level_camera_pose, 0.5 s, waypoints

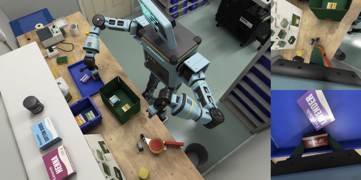R -378 1375 907, 0 100 0, -58 0 81, 74. L 66 1090 423, -32 94 -14, 73 34 59, 0. Base. Camera 1398, -2 87 49, 100 2 0
R405844477500600500442500581074 L517772356468594486573534559000 B500500500

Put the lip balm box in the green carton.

R406827477500600500442500581063 L517773356
